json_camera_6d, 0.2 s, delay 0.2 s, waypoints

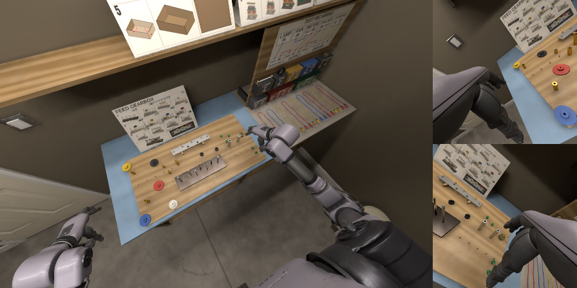R 202 -14 762, 0 47 88, -49 -77 41, 96, tips 15 -12 123, 26 105 124, 5 106 125, -16 106 122, -40 102 103. L -475 322 581, 0 47 88, 49 77 -41, 96, tips 15 12 123, 26 -105 124, 5 -106 125, -16 -106 122, -40 -102 103. Base. Head -29 62. Camera 871, 0 -47 -88
{"right": {"position": [0.202, -0.014, 0.762], "rotation": [-0.872, 0.430, -0.232, -0.489, -0.770, 0.410], "gripper": 0.096, "thumb": [0.015, -0.012, 0.123], "index": [0.026, 0.105, 0.124], "middle": [0.005, 0.106, 0.125], "ring": [-0.016, 0.106, 0.122], "little": [-0.040, 0.102, 0.103]}, "left": {"position": [-0.475, 0.322, 0.581], "rotation": [0.872, -0.432, 0.230, 0.490, 0.769, -0.410], "gripper": 0.096, "thumb": [0.015, 0.012, 0.123], "index": [0.026, -0.105, 0.124], "middle": [0.005, -0.106, 0.125], "ring": [-0.016, -0.106, 0.122], "little": [-0.040, -0.102, 0.103]}, "base": [0.000, 0.000, 0.000], "head": [-0.512, 1.081]}

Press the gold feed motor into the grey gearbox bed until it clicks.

{"right": {"position": [0.192, -0.035, 0.807], "rotation": [-0.868, 0.440, -0.229, -0.496, -0.769, 0.403], "gripper": 0.082, "thumb": [0.015, 0.000, 0.124], "index": [0.025, 0.094, 0.126], "middle": [0.005, 0.094, 0.125], "ring": [-0.015, 0.094, 0.122], "little": [-0.038, 0.094, 0.107]}, "left": {"position": [-0.475, 0.322, 0.581], "rotation": [0.872, -0.432, 0.230, 0.490, 0.769, -0.410], "gripper": 0.096, "thumb": [0.015, 0.012, 0.123], "index": [0.026, -0.105, 0.124], "middle": [0.005, -0.106, 0.125], "ring": [-0.016, -0.106, 0.122], "little": [-0.040, -0.102, 0.103]}, "base": [0.000, 0.000, 0.000], "head": [-0.510, 1.079]}
